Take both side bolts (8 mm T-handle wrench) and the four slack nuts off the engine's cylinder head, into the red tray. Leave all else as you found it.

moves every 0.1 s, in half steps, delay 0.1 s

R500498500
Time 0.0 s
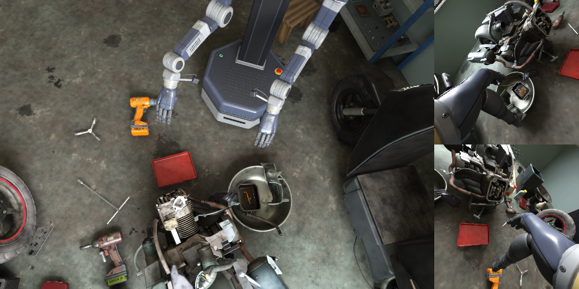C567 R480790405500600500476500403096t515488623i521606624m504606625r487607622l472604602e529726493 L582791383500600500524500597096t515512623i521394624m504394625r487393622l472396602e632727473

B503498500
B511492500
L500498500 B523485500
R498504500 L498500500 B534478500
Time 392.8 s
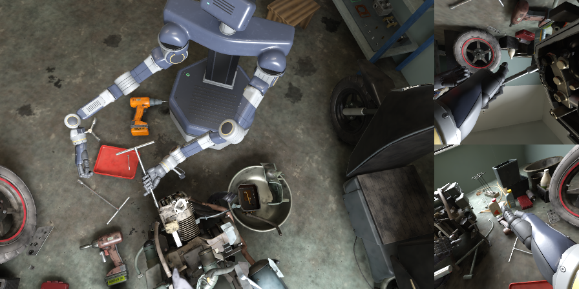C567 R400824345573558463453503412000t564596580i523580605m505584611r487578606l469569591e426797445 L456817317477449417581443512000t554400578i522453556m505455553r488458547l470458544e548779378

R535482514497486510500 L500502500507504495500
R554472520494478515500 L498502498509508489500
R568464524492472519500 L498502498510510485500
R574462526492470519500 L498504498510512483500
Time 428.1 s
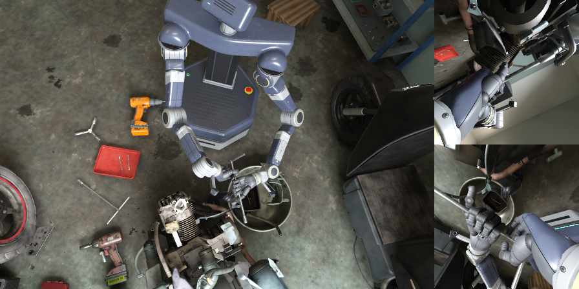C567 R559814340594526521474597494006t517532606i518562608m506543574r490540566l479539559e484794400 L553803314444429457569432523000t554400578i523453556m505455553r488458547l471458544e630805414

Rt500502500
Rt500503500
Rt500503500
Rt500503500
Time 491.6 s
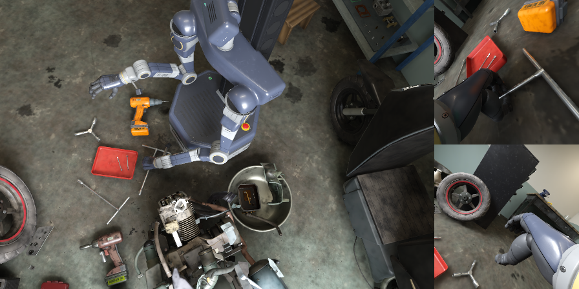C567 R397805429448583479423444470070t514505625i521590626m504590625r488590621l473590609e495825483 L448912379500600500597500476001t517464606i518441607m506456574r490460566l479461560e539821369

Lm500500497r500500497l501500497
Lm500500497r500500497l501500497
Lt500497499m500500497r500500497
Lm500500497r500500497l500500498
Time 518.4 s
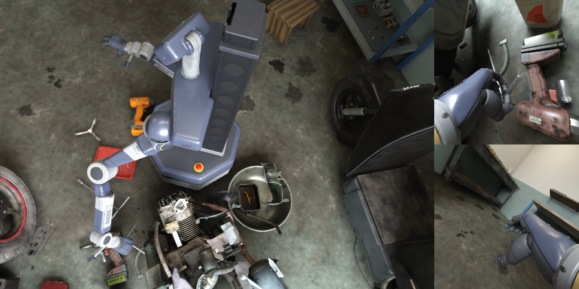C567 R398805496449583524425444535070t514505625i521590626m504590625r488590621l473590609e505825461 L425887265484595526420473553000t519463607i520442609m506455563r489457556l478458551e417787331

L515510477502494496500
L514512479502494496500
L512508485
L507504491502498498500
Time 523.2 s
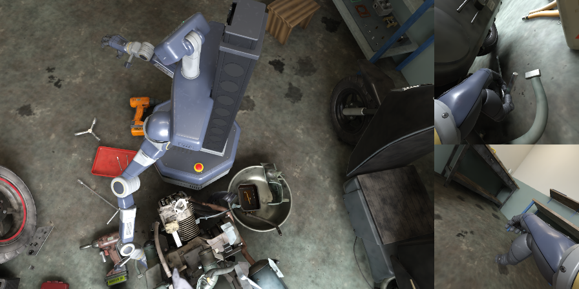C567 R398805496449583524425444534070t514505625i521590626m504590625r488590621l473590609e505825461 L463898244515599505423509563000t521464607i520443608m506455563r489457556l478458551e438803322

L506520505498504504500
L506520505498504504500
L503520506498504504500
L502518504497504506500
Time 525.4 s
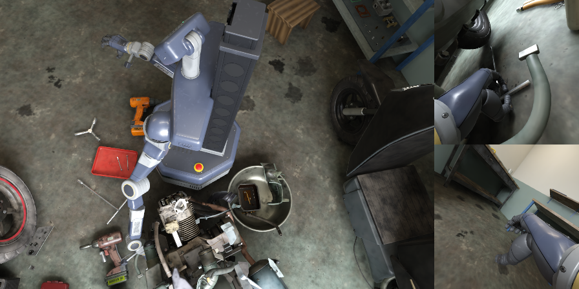C567 R398805496449583524425444535070t514505625i521590626m504590625r488590621l473590609e505825461 L465910247510600501425507565000t519464607i521443607m506455563r489457556l478458551e447808321

Lt500502500i500498500
Lt500504500i500496500
Lt500505500i499495500
Lt499507500i498493501m500501505r500501502l500501501
Li498495501m500501506r501502506l501503503
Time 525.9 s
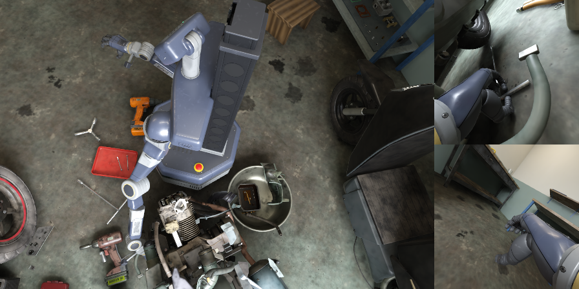C567 R398805496449583524425444535070t514505625i521590626m504590625r488590621l473590609e505825461 L465910247510600501425507565007t519469607i520438607m506455563r489457556l478458551e447808321

Lm500500506r500501504l501502505
Li499499500m500500506
L500498500t500500499i499499500m500501505r500500502l500500502
L498492498l500500502
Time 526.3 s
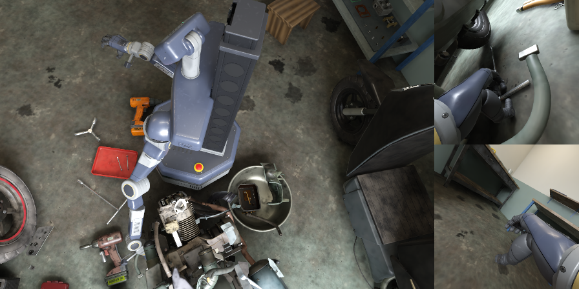C567 R398805496449583524425444535070t514505625i521590626m504590625r488590621l473590609e505825461 L465910247510600501425507565012t518473607i518434608m506456572r490459561l479461556e447808321

L498482498r500500502
L496470500r500500502l501500502
L494460499r500500502
L486452498502498500500r500500502l500500502
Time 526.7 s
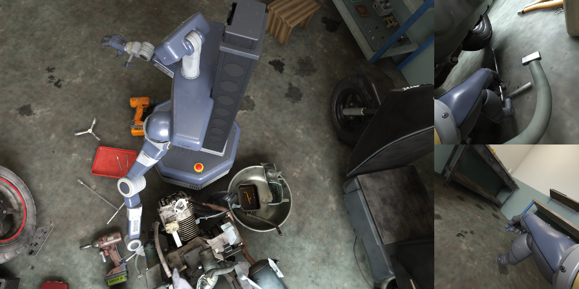C567 R398805496449583524425444535070t514505625i521590626m504590625r488590621l473590609e505825461 L465906247510600501425507565012t518472606i517434608m506457574r490459564l479461558e442807324

L480448500l500500501
L474444501502498498500r500501501
L467442504504500498500
L460440514502502498500
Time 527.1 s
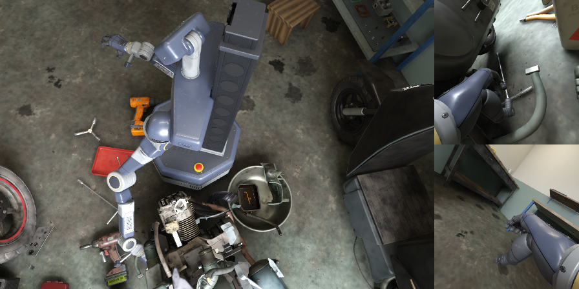C567 R398805496449583524425444535070t514505625i521590626m504590625r488590621l473590609e505825461 L460894247510599502424506565012t518472606i517434608m506457574r490459566l478461560e432802328

L455440525500506498500
L445440538498510498500
L438440548496512496500
L436438553496514496500
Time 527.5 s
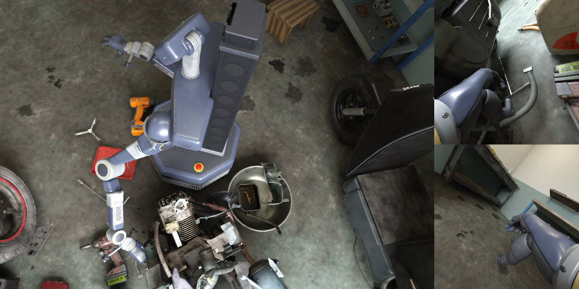C567 R398805496449583524425444535070t514505625i521590626m504590625r488590621l473590609e505825461 L449882253512599501428508569012t518472606i517434608m506457574r490460566l478461560e421796338

L435438557496516496500
L435438557496516496500
L438442556496516496500
L449454545496512496500
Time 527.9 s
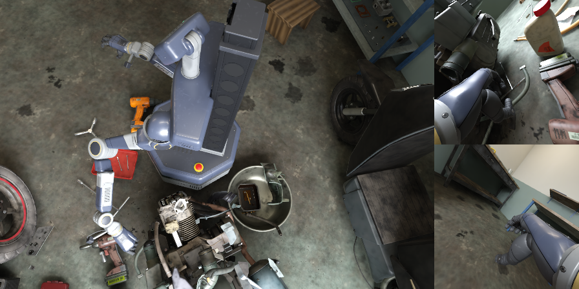C567 R398805496449583524425444535070t514505625i521590626m504590625r488590621l473590609e505825461 L435868266515599496437512577012t518472606i517434608m506457574r490460566l478461560e413790358

L464466530498508498500
L482482514
L495494506500502500500
hold
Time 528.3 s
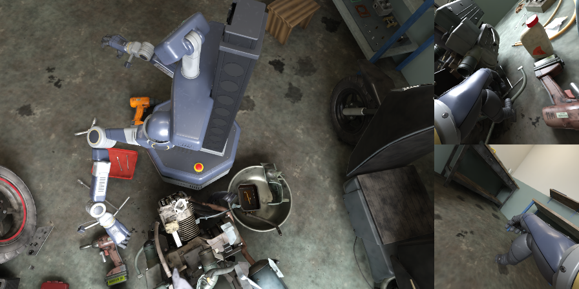C567 R398805496449583524425444535070t514505625i521590626m504590625r488590621l473590609e505825461 L429862271516599494441514580012t518472606i517434608m506457574r490460566l478461560e411786368

hold
hold
L500496496498500500500
L501486492492500497500
L502470486485502494500e504506515
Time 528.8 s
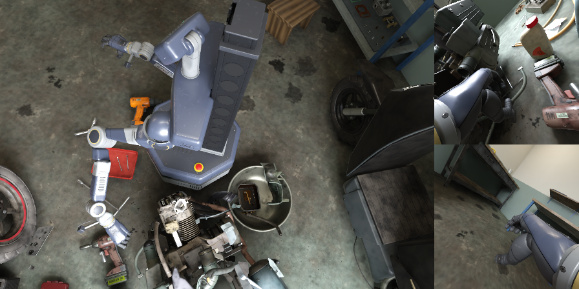C567 R398805496449583524425444535070t514505625i521590626m504590625r488590621l473590609e505825461 L428862271517598493442516580012t518472606i517434608m506457574r490460566l478461560e411786368

L500454480477504493500e504504521
L495438475471506493500e507504527
L489422473462508494500e512506534
L481404472454512495500e516506540
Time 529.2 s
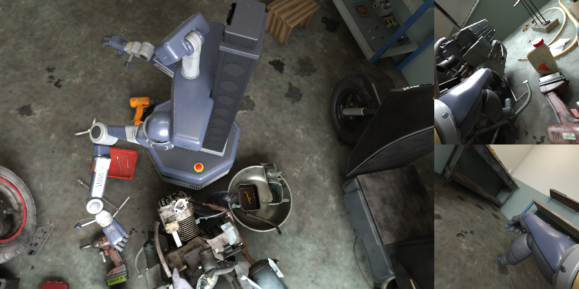C567 R398805496449583524425444534070t514505625i521590626m504590625r488590621l473590609e505825462 L428850265521594474446534577012t518472606i517434608m506457574r490460566l478461560e412787373

L471388475450516497500e517508544
L456374481446520498500e521510547
L443364492441524502500e525510549
L431354505441530506500e531512550
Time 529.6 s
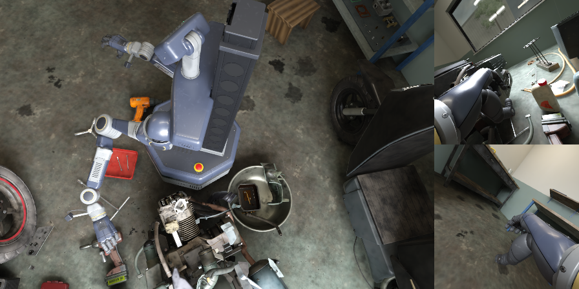C567 R398806496449583524425444535070t514505625i521590626m504590625r488590621l473590609e505825462 L420824259517576438456562565012t518472606i517434608m506457574r490460566l478461560e416788382

L421350522443536508500e535512550
L415350541447540510500e539512551
L411354559450544513500e541514549
L409360575454548515500e545516545
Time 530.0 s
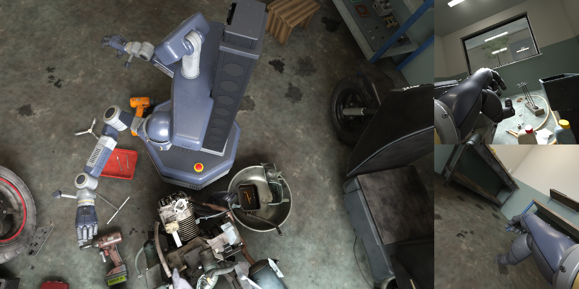C567 R398805496449583524425444535070t514505625i521590626m504590625r488590621l473590609e505825461 L401791264492545411466583545012t518472606i517434608m506457574r490460566l478461560e422790393

L414372587460552520500e548518541
L423386594469552523500e546518535
L435402597477550524500e545518529
L447414595481546522500e542516523
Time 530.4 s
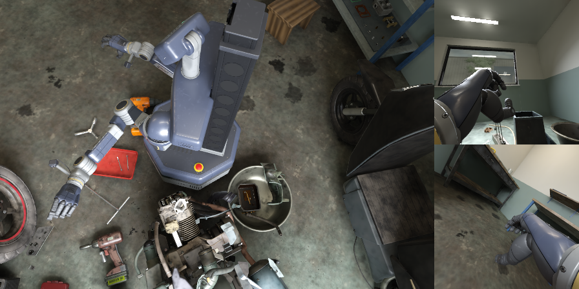C567 R398806496449583524425444535070t514505625i521590626m504590625r488590621l473590609e505825462 L382763284453517413468588534012t518472606i517434608m506457574r490460566l478461560e432792403

L458426590486542519500e540516519
L469438583492538517500e536514516
L480450572494534513500e531512513
L487460559497526512500e527510509
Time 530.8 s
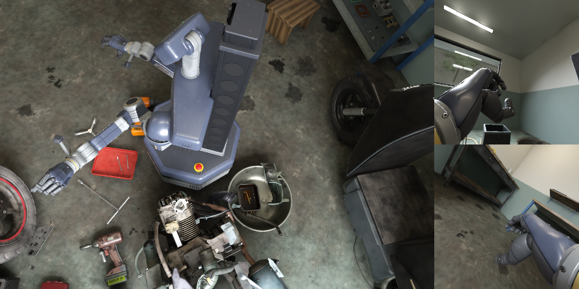C567 R398806496449583524425444535070t514505625i521590626m504590625r488590621l473590609e505825462 L372748304428502431467587537012t518472606i517434608m506457574r490460566l478461560e440795408

L493470546497520510500e521508506
L494478534497516506500
L498488520500510504500
hold
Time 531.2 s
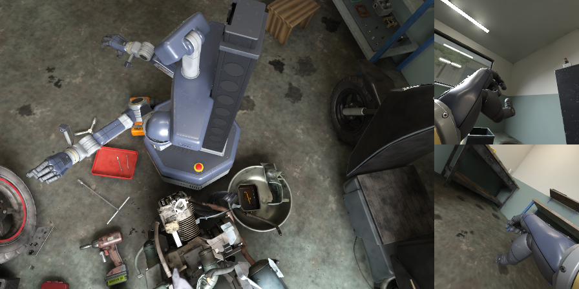C567 R398806496449583524425444535070t514505625i521590626m504590625r488590621l473590609e505825462 L370741313419497441468586539012t518472606i517434608m506457574r490460566l478461560e445796409

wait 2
L500498500
hold
B497493500
B492480500
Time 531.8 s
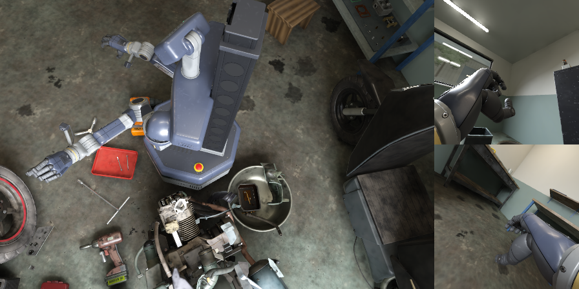C567 R398806496449583524425444535070t514505625i521590626m504590625r488590621l473590609e505825462 L370741314419496442468586540012t518472606i517434608m506457574r490460566l478461560e445797409

B485466500
L506494505 B481456499
B479452499
B480455500
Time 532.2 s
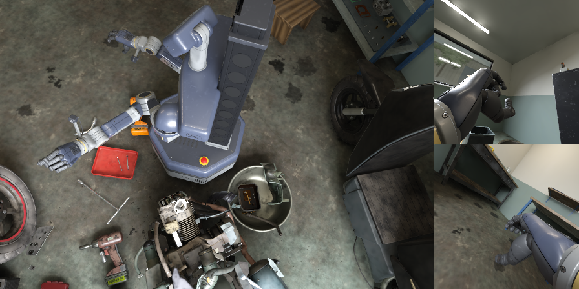C567 R407805508449583524425444535070t514505625i521590626m504590625r488590621l473590609e513825473 L378741325419496442468586540012t518472606i517434608m506457574r490460566l478461560e454797421

B484464500
B490478500
hold
B500500504
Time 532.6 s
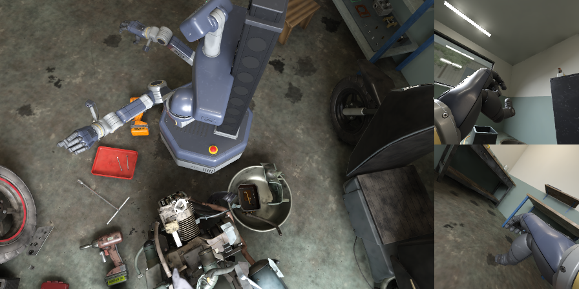C567 R418806522449583523425444535070t514505625i521590626m504590625r488590621l473590609e524825487 L389741340419496442468586540012t518472606i517434608m506457574r490460566l478461560e465797435

B500500511
B498498518
B496496525
B495495531
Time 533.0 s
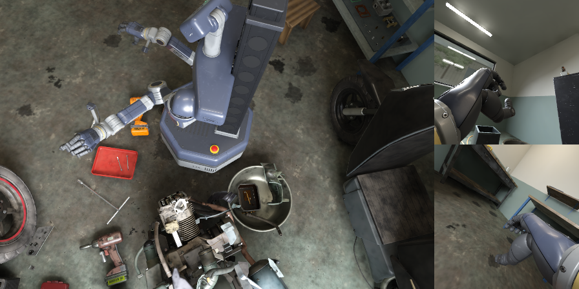C567 R415806519448583522424444532070t514505625i521590626m504590625r488590621l473590609e523825487 L392741336420496440467586539012t518472606i517434608m506457574r490460566l478461560e465797433

B494494538
B494494544
B493493549
B493493554
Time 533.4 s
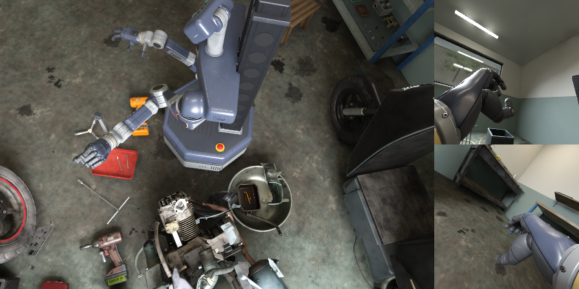C567 R409805507446583516421444524070t514505625i521590626m504590625r488590621l473590609e519825488 L406741323428496431462586535012t518472606i517434608m506457574r490460566l478461560e468797428

B492492560
B491491565
B491490569
B491490572
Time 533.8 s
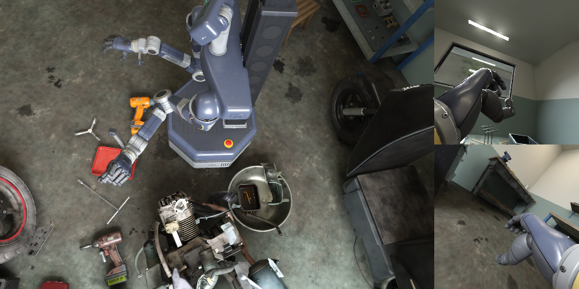C567 R401806488444583506418444509070t514505625i521590626m504590625r488590621l473590609e513825489 L432741306441496419457586528012t518472606i517434608m506457574r490460566l478461560e474797420

B490490575
B489489578
B489489581
B489488583
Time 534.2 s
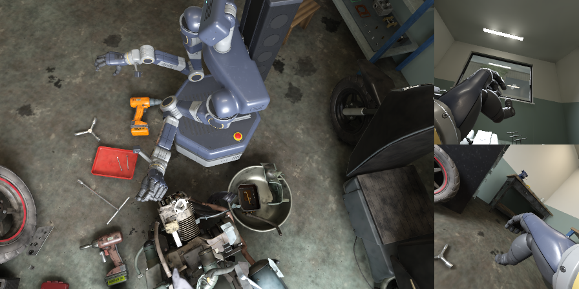C567 R397806461444583493418444490070t514505625i521590626m504590625r488590621l473590609e506825488 L468741291461496408452586517012t518472606i517434608m506457574r490460566l478461560e483797412

B489488583
B489488583
B489489584
B489489584
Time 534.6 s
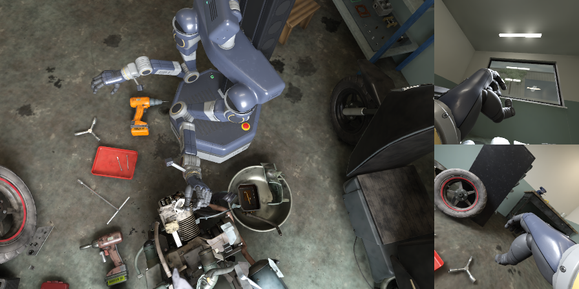C567 R399806432447583479423444470070t514505625i521590626m504590625r488590621l473590609e498825485 L511741285485496401449586504012t518472606i517434608m506457574r490460566l478461560e494797406

B490488582
B490488580
B490489577
B490490575
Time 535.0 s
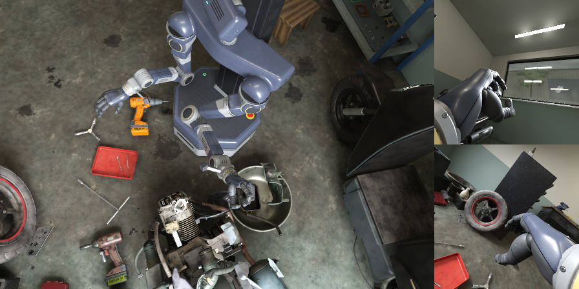C567 R408806404454583467433444452070t514505625i521590626m504590625r488590621l473590609e490825480 L553741290511496401449586492012t518472606i517434608m506457574r490460566l478461560e507797402

B490490572
B491491568
B491491563
B492492558
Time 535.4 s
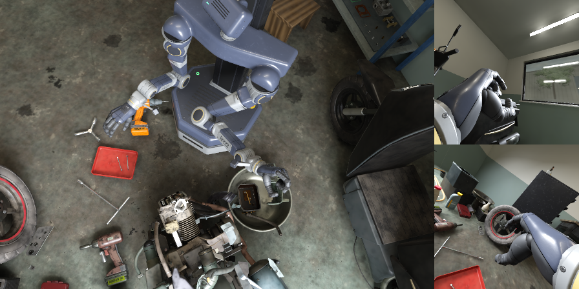C567 R422805382463583458445444438070t514505625i521590626m504590625r488590621l473590609e486825474 L589741303532496405452586481012t518472606i517434608m506457574r490460566l478461560e519797402

B493493554
B494494548
B494494542
B495495536
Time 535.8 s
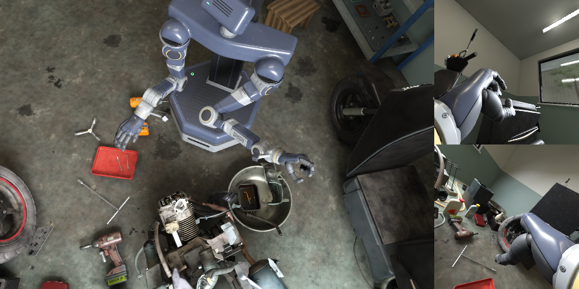C567 R435806368470583452456444430070t514505625i521590626m504590625r488590621l473590609e483825469 L613741317547496412456586473012t518472606i517434608m506457574r490460566l478461560e528797404

B496496530
B497497523
B497498516
B498499510
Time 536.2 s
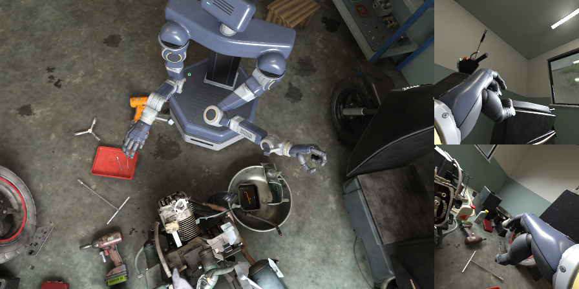C567 R444806361475583449463444426070t514505625i521590626m504590625r488590621l473590609e481825467 L625741327555496417459586469012t518472606i517434608m506457574r490460566l478461560e532797406

hold
hold
hold
hold
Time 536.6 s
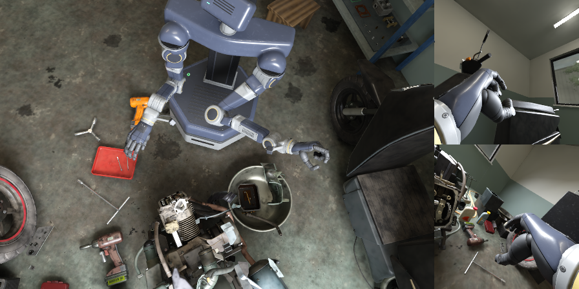C567 R446806360476583449465444425070t514505625i521590626m504590625r488590621l473590609e481825466 L628741329557496418460586468012t518472606i517434608m506457574r490460566l478461560e533797406

R489512509504498498500m500498500r500498500l500499500
R474528517508496497500t501508500i500492500m500490500r500489500l500491500
R457546527513494495500t500510500i500490500m500488500r500487500l499490500
R446560536517490496500t500510500i500490500m500488500r500488500l499492499
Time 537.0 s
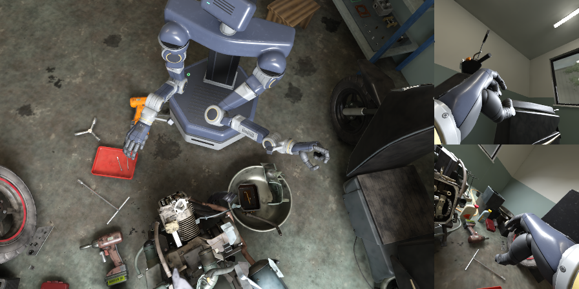C567 R443809362477584451465446423065t515507625i521587626m504586625r488586621l473586610e484825466 L628741329557496418460586468012t518472606i517434608m506457574r490460566l478461560e533797406

R439568540519490496500t500510500i500489500m500489500l500492499
R437568539519490494500t500509500i500494500m500495500r500495500l500496500
R437568539519490494500t500503500i500494500m500496500r500496500l500496500
R439568540519490494500i500498500m501500500
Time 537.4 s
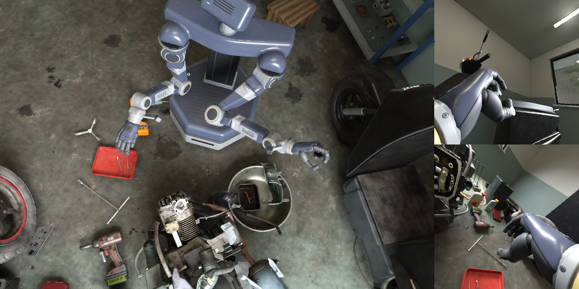C567 R431823370484591462469459414038t515520625i521574626m504572625r488574621l473574609e487825465 L628741329557496418460586468012t518472606i517434608m506457574r490460566l478461560e533797406

R439568540521490494500t501507499i500494499m500497500l500499500
R439568540521490496500t500503500i500499500m500499500
R440568538519490496500
R440568538519490494500i500501500e438492517
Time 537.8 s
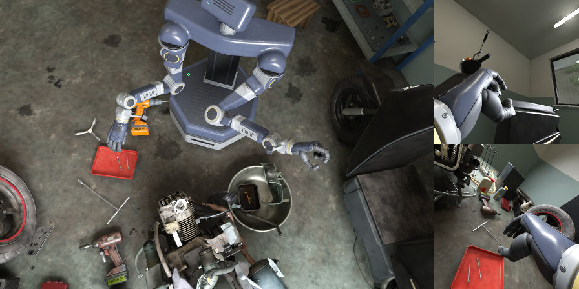C567 R417839379491596475475473407030t515525624i521569625m504570625r488571621l472573609e478825466 L628741329557496418460586468012t518472606i517434608m506457574r490460566l478461560e533797406

R439568540521490494500
R439568540519492494500
R442568536517492494500
R446568534517492496500
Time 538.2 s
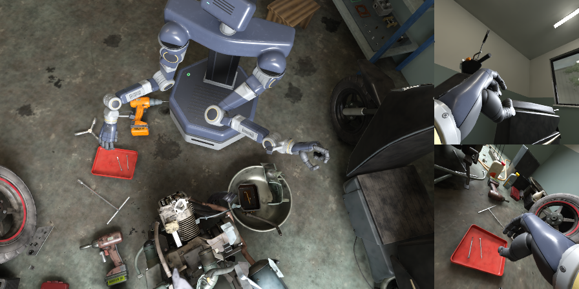C567 R404854388497599489481488403032t515523625i521570625m504570625r488571621l472573609e464823469 L628741329557496418460586468012t518472606i517434608m506457574r490460566l478461560e533797406

R456570533514492498500
R467574529510494499500
R479578524
R488574521502500500500e494498501
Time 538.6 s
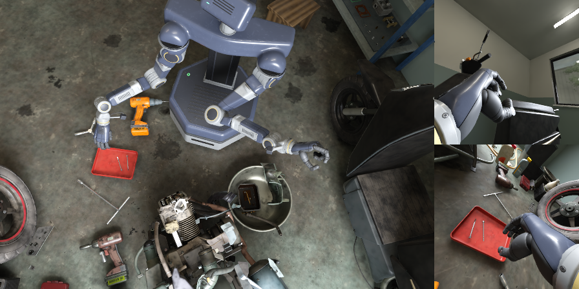C567 R394871395500600499486499401032t515523625i521570625m504570625r488571621l472573609e455819470 L628741329557496418460586468012t518472606i517434608m506457574r490460566l478461560e533797406

R496560516e496498502
R497540510
R500520504
hold
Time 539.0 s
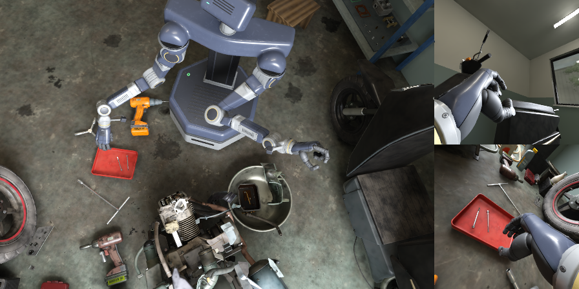C567 R392884399501600500486500401032t515523625i521570625m504570625r488571621l472573609e453819470 L628741329557496418460586468012t518472606i517434608m506457574r490460566l478461560e533797406

hold
hold
hold
R500510500t500501500i500499500m500499500r500499500l500499500
R498522502
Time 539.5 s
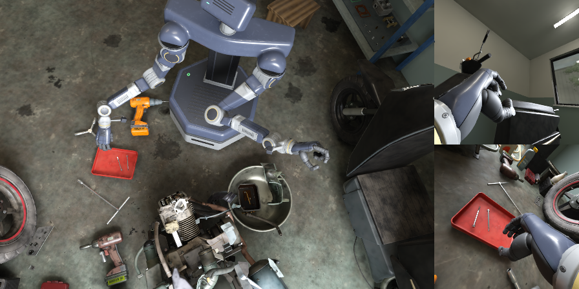C567 R392885399500600500486500401032t515523625i521570625m504570625r488571621l472573609e453819469 L628741329557496418460586468012t518472606i517434608m506457574r490460566l478461560e533797406

R494538501500498500500r500499500
R492550501500496500500
R494552503
R496544504
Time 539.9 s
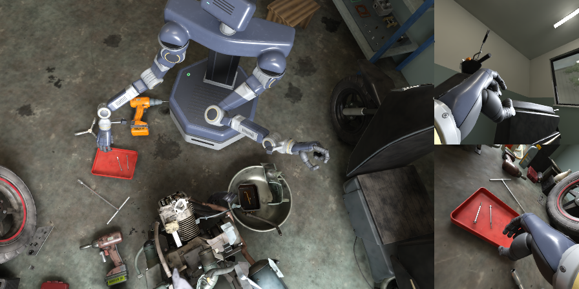C567 R391893399501600500488500401030t515524625i521569625m504569625r488570621l472572609e450818467 L628741329557496418460586468012t518472606i517434608m506457574r490460566l478461560e533797406

R498536500500498502500
R498528500
R500518500
R500510500
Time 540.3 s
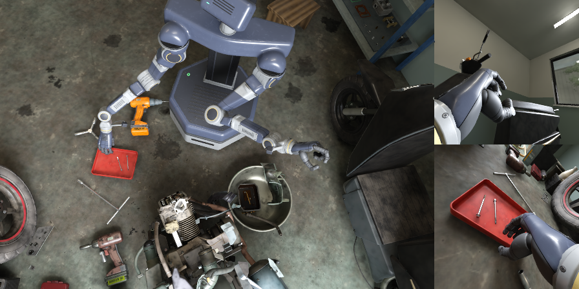C567 R391902400500600500489500401030t515524625i521569625m504569625r488570621l472572609e447816464 L628741329557496418460586468012t518472606i517434608m506457574r490460566l478461560e533797406

R500506500
hold
hold
Rt500505500i500496500m500496500r500496500l500496500
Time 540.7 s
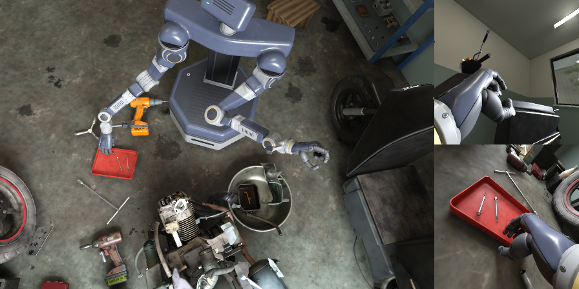C567 R390904400500600500489500401030t515524625i521569625m504569625r488570621l472572609e446816462 L628741329557496418460586468012t518472606i517434608m506457574r490460566l478461560e533797406

Rt500506500i500495500m500495500l500495500
Rt500506500i500495500m500495500r500496500l500495500
Rt500505500i500495500m500495500r500496500l500495500
Rt500505500i500495500m500495500r500496500l500495500
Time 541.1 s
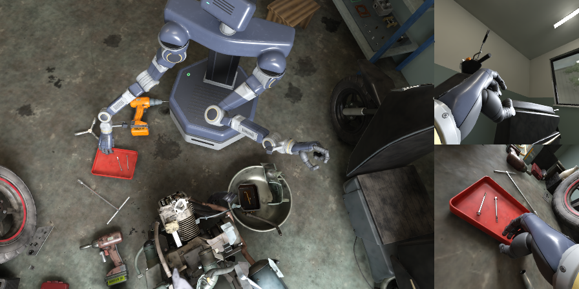C567 R390904400500600500489500401018t515530625i521564625m504564625r488566621l472567609e446816462 L628741329557496418460586468012t518472606i517434608m506457574r490460566l478461560e533797406

Rt500506500i500495500m500495500r500496500l500495500
Rt500506500i500495500m500495500r500496500l500495500
Rt500506500i500495500m500495500r500496500l500495500
Rt500506500i500494500m500495500r500496500l501495500
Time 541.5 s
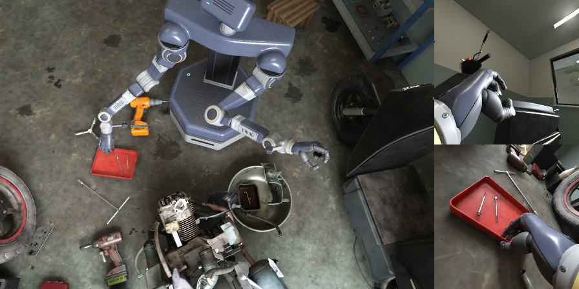C567 R390904400500600500489500401005t515537625i521557626m504557625r488560621l472560609e446816462 L628741329557496418460586468012t518472606i517434608m506457574r490460566l478461560e533797406

Rt500501499i500494500m500495500r500496500l501495500
Rt500506498i500498499m500499499r500492500l500494500
Rt501515495i499495497m500498498r500492500
Rt502523491i499492495m500496497
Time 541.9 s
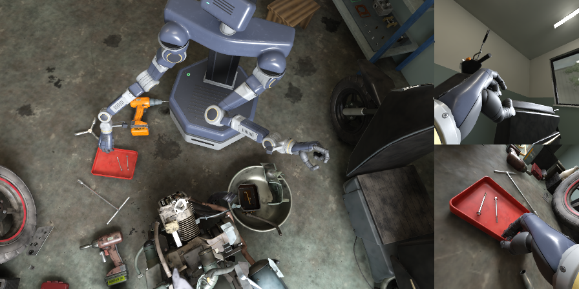C567 R390904400500600500489500401000t515539625i521554626m504554625r487554622l472553609e446816462 L628741329557496418460586468012t518472606i517434608m506457574r490460566l478461560e533797406

Rt502524490i499490495m500495497r501496498
Ri499490496r501494497
R500496500t502522491
Rm501495498r501495498
